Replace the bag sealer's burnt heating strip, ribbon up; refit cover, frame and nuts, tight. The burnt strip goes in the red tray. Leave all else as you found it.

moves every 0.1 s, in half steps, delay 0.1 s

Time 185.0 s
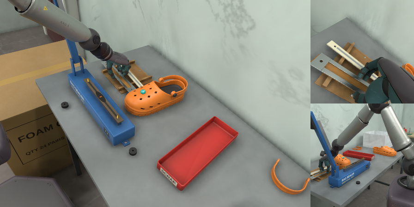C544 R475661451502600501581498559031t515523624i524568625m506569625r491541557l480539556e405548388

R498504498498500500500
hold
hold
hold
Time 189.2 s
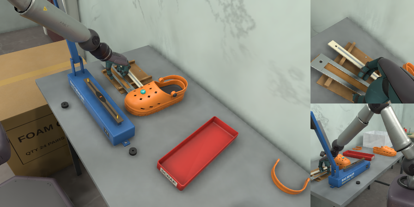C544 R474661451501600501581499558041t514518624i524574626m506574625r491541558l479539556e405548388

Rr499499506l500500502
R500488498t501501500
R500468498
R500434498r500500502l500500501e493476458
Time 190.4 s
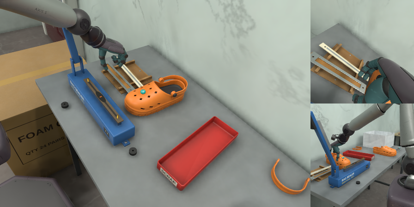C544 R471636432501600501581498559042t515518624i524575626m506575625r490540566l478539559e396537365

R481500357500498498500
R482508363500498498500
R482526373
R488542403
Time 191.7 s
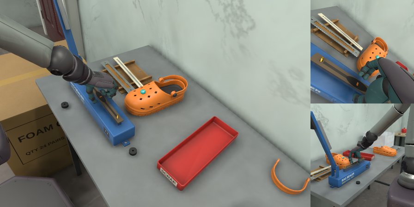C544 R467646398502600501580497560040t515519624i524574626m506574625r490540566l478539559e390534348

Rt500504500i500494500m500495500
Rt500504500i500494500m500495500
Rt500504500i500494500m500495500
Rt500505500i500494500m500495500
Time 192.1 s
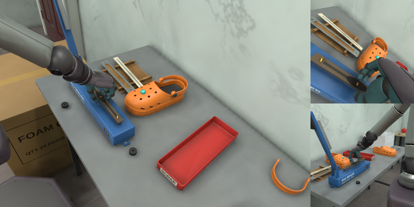C544 R467646398502600501580497560026t515525625i524566626m506567625r490540566l478539559e390534348

Rt500505500i500494500m500495500
Rt500502500i500498500m500495500
Ri499497499m500499500
Rt500510497i499494497m500497498r500501499l501501499
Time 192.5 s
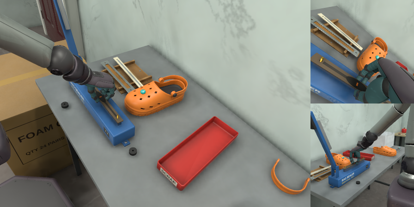C544 R467646399502600501580497560019t515527625i524562626m506562626r490540566l478539559e390534348

Rt501517495i498490497m500494497r500500497l501501497
Rt502522493i498488496m499491496
Rr500500497l501500497
Ri498488496r500500497
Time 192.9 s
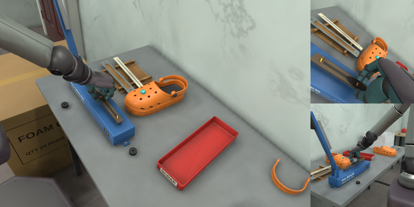C544 R467646398502600501580497560017t515529624i524561626m506561625r490540563l479540557e390534348

Rl500500498
Rr500500497l500500498
hold
Rr500501497l500501498
Rl501499502
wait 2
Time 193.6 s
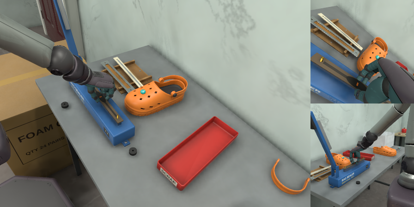C544 R467646398502600501580497560017t515529624i524561626m506561625r490540558l479540553e390534348

Rl502499502
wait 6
R500494498
R500488498
R500484498
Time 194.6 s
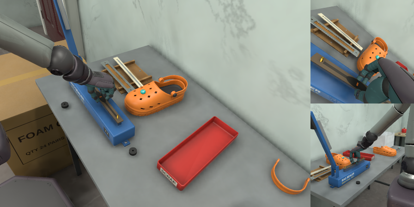C544 R467646398502600501580497560017t515529624i524561626m506561625r490541558l480538556e390534348

R498482500
R500482498
R500482498
R500482498
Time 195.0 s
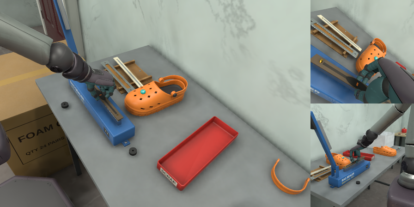C544 R467643398502600501580497560017t515529624i524561626m506561625r490541558l480538556e387534349

R500482498
hold
hold
hold
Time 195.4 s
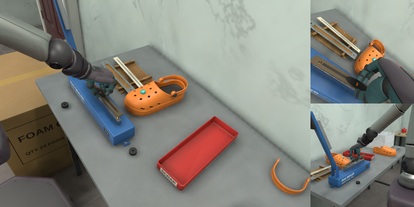C544 R467641398502600501580497560017t515529624i524561626m506561625r490541558l480538556e385534349

hold
R500498498502500502500
R500498498504500503500
R500498498505500505500
R501498496507502505500
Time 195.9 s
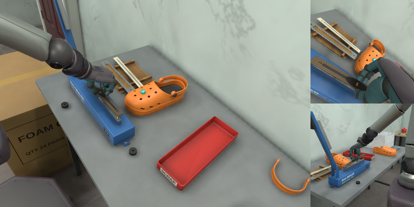C544 R467641399501600502580498560017t515529624i524561626m506561625r490541558l480538556e385534349

R501498496507502505500
hold
R500498498504500503500
hold
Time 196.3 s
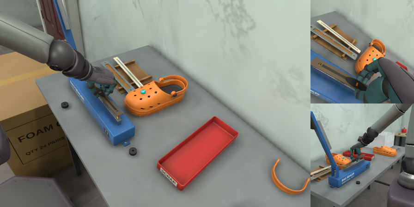C544 R467641398499600506580498559017t515529624i524561626m506561625r490541558l480538556e386534348

R500498498502500500500
hold
R500498498
hold
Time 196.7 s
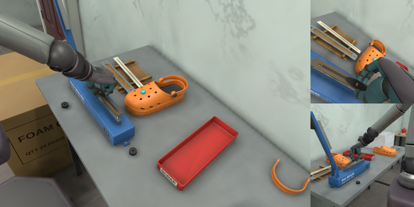C544 R467640398498600507580497559017t515529624i524561626m506561625r490541558l480538556e386534348

R500498498502500500500
R500498498504500503500
R503500496507500505500
R503500496507500505500
R503500496509500506500
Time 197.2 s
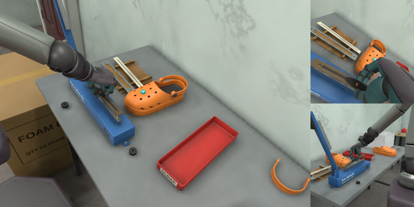C544 R467640398497600508580497559017t515529624i524561626m506561625r490541558l480538556e386534348

R501498496507500505500
R501498496507502505500
hold
hold
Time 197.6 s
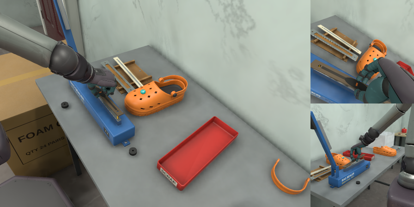C544 R467641398494599513581497559017t515529624i524561626m506561625r490541558l480538556e388534347

hold
R500500498502500502500
R500500498505500505500
R503500496507500505500
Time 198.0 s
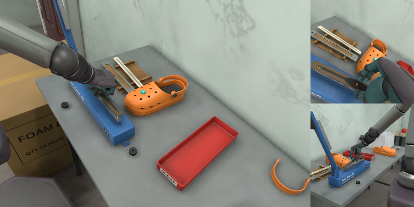C544 R467641398493599514581498559017t515529624i524561626m506561625r490541558l480538556e388534347

R500498498507500505500
R500498498507500505500
R500500498507500505500
R500500498
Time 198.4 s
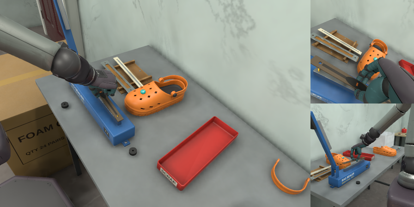C544 R467640398490598518581498559017t515529624i524561626m506561625r490541558l480538556e389534346

hold
hold
hold
hold
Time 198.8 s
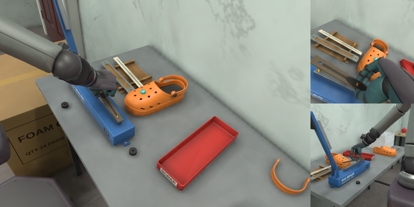C544 R468641398489597520581498559017t515529624i524561626m506561625r490541558l480538556e390534345

R498498500496500497500
R498498500493500495500
R498498500491500492500
R496496501491500492500
R498496502491500492500
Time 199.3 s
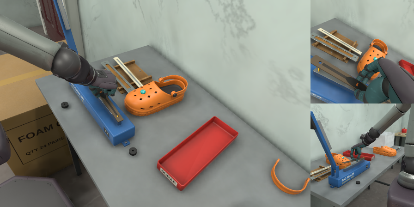C544 R467641398491598517581498559017t515529624i524561626m506561625r490541558l480538556e389534346

R496496501491500494500
R498496502491500494500
R498496500493500495500
R498494502493500493500
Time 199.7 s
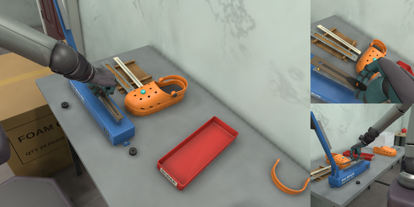C544 R467640398495599511581498559017t515529624i524561626m506561625r490541558l480538556e387534347

R498494500491500492500
R498494502491500492500
R498494502491500494500
R498494500493500495500
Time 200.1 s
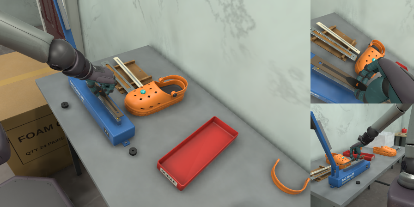C544 R467639399499600506581497559017t515529624i524561626m506561625r490541558l480538556e385534348

R498494500493500495500
hold
R498496500
hold
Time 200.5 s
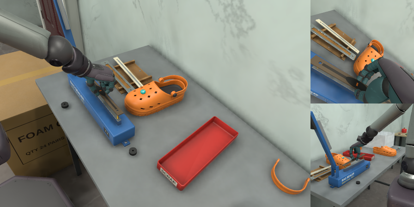C544 R467639399501600503581498559017t515529624i524561626m506561625r490541558l480538556e383533349

hold
hold
R507484495500504500500
R518470489500508500500
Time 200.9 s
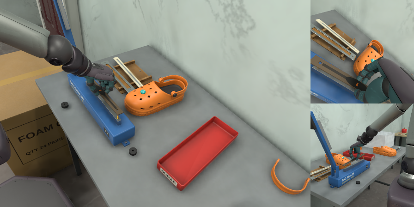C544 R467638399502600502581498559017t515529624i524561626m506561625r490541558l480538556e383533349

R551468476502524500500
R583478461502540502500
R611490452504552503500
R622496447504556501500
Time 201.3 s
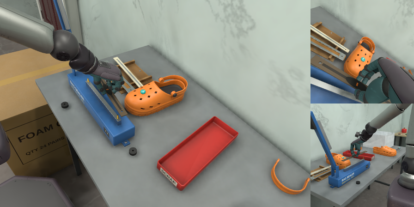C544 R476634395501600502589498546017t515529624i524561626m506561625r490541558l480538556e384533349

R625498446504558501500
R623498445504560501500
R623498443504560499500
R623498443504560499500
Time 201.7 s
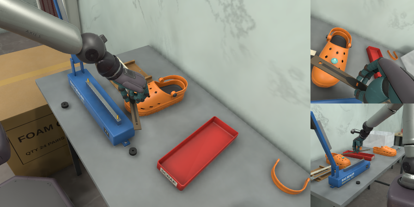C544 R497634386501600505599499514017t515529624i524561626m506561625r490541558l480538556e396536354

R623498443504560499500
R623498445504560499500
R623500445504560499500
R623500445503558496500
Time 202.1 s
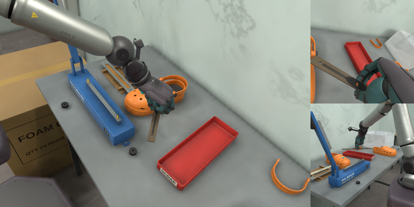C544 R518634376503600507598499479017t515529624i524561626m506561625r490541558l480538556e410541362

R623498445503558496500
R620500447503558496500
R618506449503558496500
R609520453503554496500
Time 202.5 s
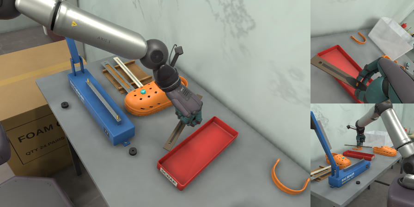C544 R540634367506600507585498447017t515529624i524561626m506561625r490541558l480538556e425552371

R581548463503540496500
R548574478502524498500e560570508
R518580491500510498500e536546506
R505568497
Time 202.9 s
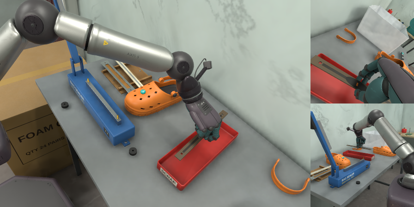C544 R553643362509599507571499430017t515529624i524561626m506561625r490541558l480538556e440567374

R498542498
hold
R498504500
hold
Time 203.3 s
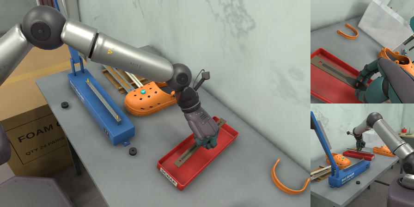C544 R553650361509599506570498429017t515529624i524561626m506561625r490541558l480538556e443571375

hold
hold
hold
R496496501
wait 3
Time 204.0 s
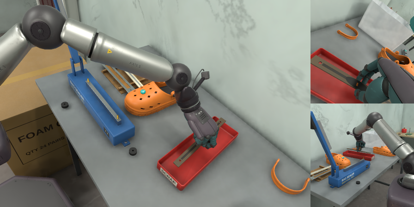C544 R553650362509599506571498429017t515529624i524561626m506561625r490541558l480538556e443571375

hold
R500516498500504500500
R504534499500508500500
R504556499500508500500
R502562498
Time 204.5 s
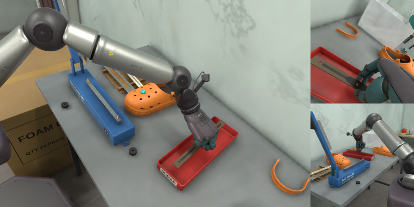C544 R554653361509599506569498427017t515529624i524561626m506561625r490541558l480538556e443572376

R498556498
R496542499
R498522500
hold
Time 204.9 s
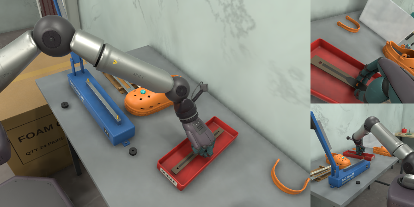C544 R554663361510599506568498426017t515529624i524561626m506561625r490541558l480538556e446577377

R498502500
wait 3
Rt502516495i499491497m500494497l500499501
Rt501505499i500497499m500498499
Rt500499500i500501500m500501500l500501500
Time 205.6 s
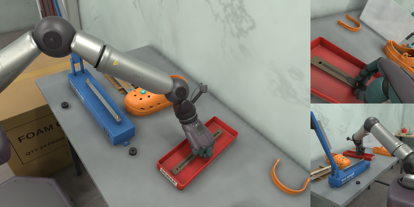C544 R554663361510599506568498426017t515529624i524561626m506561625r490541558l480538557e446578378

Rt500497500i499503500m500503500l500501499
Rt500495500i499505500m500505500
Rt500493500i499509499m500508500r500499503l500500501
Rt500493500i500507500r500499506
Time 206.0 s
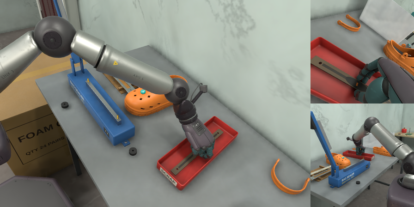C544 R554663361510599506568498426022t515527624i524564626m506565625r490541558l479538556e446578378

Ri500503500m500503501
R498496500t500496500l500500501
R498478500r500500502
R498452500t500502500m501500500r500500502l500501501
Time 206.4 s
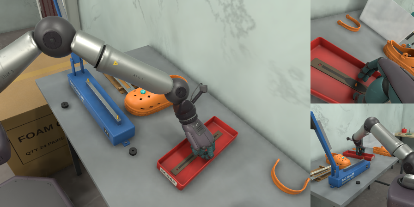C544 R554663361510599506568498426035t515520624i523570626m506570625r490540563l479538558e446578378

R498414500t500504500
R496384499r500500502l500501501
R490366511500496500500
R480370525500488502500
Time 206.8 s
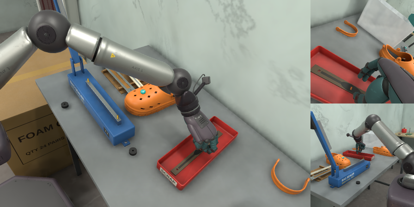C544 R554652361510599506568498426032t515523624i523570626m507570625r491540565l479539559e444573376

R458404558498476502500
R437444587498464502500
R423478609498456502500
R416492616498452502500
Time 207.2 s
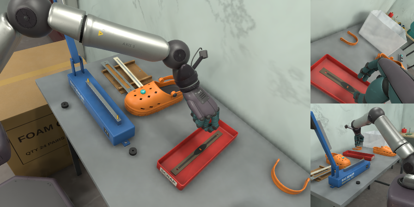C544 R548635369508599506576498435031t515523624i523570626m507570625r491540566l479539559e435563376

R416496618496450501500
R416498618496450501500
R416498618496450501500
R416500616498452502500
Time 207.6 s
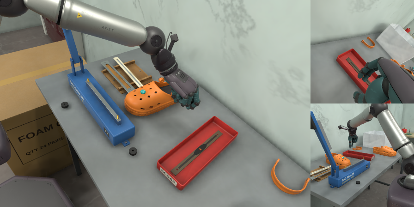C544 R535634389506600506591497459031t515523624i523570626m507570625r491540566l479539559e423553379

R416500616498452502500
R416498616498452502500e463476492
R416498618496450501500e469480493
R416498618496450501500
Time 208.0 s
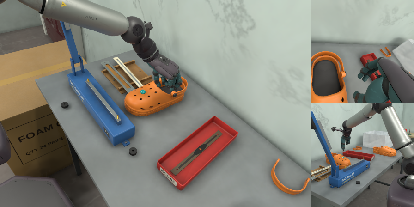C544 R520634409504600505599497486031t515523624i523570626m507570625r491540566l479539559e415548379

R416500618496450501500
R416498618498452500500
R416498616498452500500
R416500616498452500500
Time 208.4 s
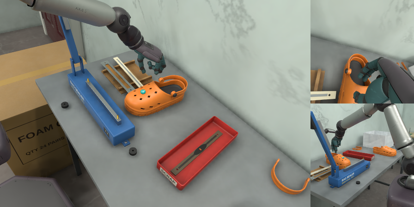C544 R508634427502600503599498512031t515523624i523570626m507570625r491540566l479539559e410546378

R419514612498452500500
R423532607498454500500
R437566589498462500500
R451592565498472500500
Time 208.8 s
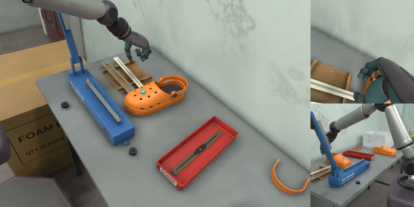C544 R493636449502600502591498542031t515523624i523570626m507570625r491540566l479539559e409546380

R466596543500482500500
R477578527500488498500
R488546512
hold
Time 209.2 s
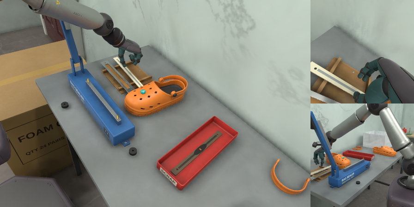C544 R486651459502600501584498555031t515523624i523570626m507570625r491540566l479539559e412551387

hold
hold
R500498498
hold
R502498498
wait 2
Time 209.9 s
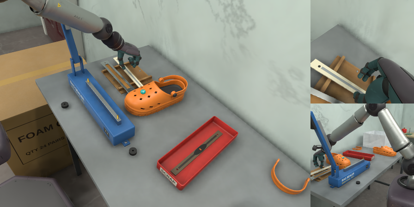C544 R485653460503600501583497555031t515523624i523570626m507570625r491540566l479539559e412552389

hold
R498514498
R498530498502500502500
R498542498
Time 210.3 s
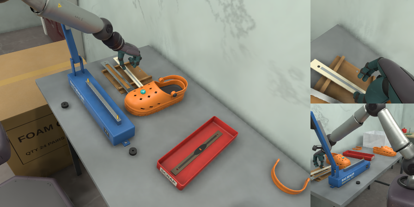C544 R485654460503600501583497555031t515523624i523570626m507570625r491540566l479539559e412552389

R500542498
R500528498
hold
hold
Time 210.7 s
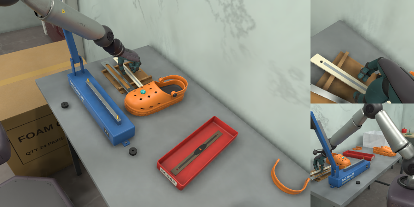C544 R485661460501600502583498555031t515523624i523570626m507570625r491540566l479539559e414555392

hold
Rt500504500i500494500m500495500
hold
Rt500504500i500494500m500495500
Rt500504500i500494500m500495500
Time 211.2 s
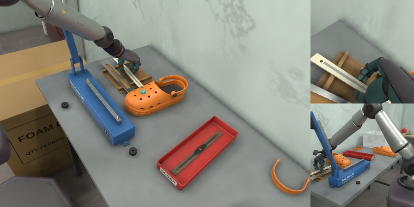C544 R485661460502600502583498555023t515527624i523565626m507566625r491540566l479539559e414555392

Rt500504500i500494500m500495500
Rt500499500i500499500m500495500
Rt500504499i500496499m499498499
Rt501512497i499493498m499496498r500501498l500500499
Rt502520494i499490496m499493496r500500497l501500497
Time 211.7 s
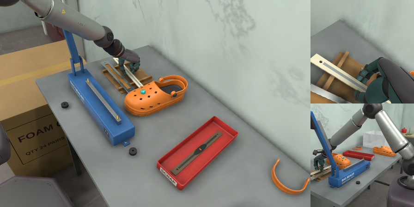C544 R485661460502600502583498555020t515526625i524561626m507561626r491540566l479539559e414555392

Rt502522493i498489496m500492496
Rm500491496r500500497l501501497
Rr500500497
Rl500500498
